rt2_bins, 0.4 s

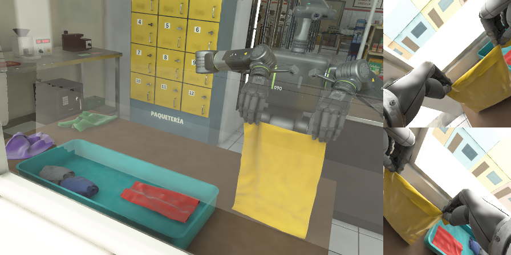R 616 13 1147, 22 5 -97, 95 19 23, 0, tips 13 40 124, 22 47 125, 2 47 125, -13 47 122, -27 49 109. L 616 192 1146, 22 -5 -97, -96 19 -22, 0, tips 13 -41 123, 21 -48 125, 2 -48 125, -12 -47 122, -28 -49 110. Base. Camera 1489 221 1463, -83 -40 -38, -46 88 9

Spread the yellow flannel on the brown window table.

0 171 130 147 131 110 125 255 128 128 128 128 128 128 128 128 128 128 128 128 128 128 128 170 130 147 125 110 131 255 128 128 128 128 128 128 128 128 128 128 128 128 128 128 128 128 128 128
